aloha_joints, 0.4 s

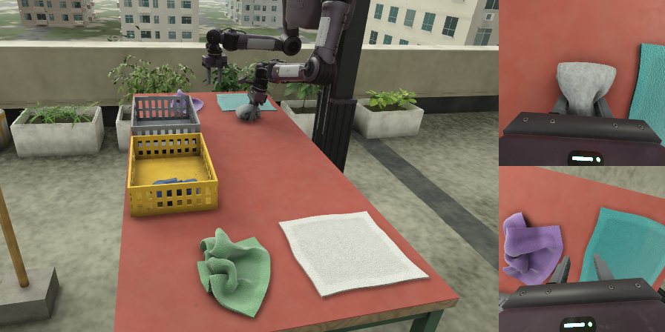R joints -12 7 2 108 28 -97 47, 383 -312 908, 0 -7 -100, -97 -26 1, 45. L joints 11 15 -81 92 8 -76 71, 269 -62 814, 26 -1 -97, -4 -100 0, 41. Torso joints 885. Base. Camera 721 1447 1391, -26 -85 -47, -96 27 5
[0.192, 0.254, -1.411, 1.609, 0.134, -1.333, 1.244, 0.38, -0.203, 0.127, 0.029, 1.891, 0.492, -1.700, 0.817, 0.41, 0.885, 0.000, 0.000, 0.000]

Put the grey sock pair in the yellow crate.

[0.194, 0.252, -1.413, 1.601, 0.135, -1.323, 1.244, 0.26, -0.203, 0.127, 0.029, 1.891, 0.492, -1.701, 0.817, 0.41, 0.885, 0.000, 0.000, 0.000]
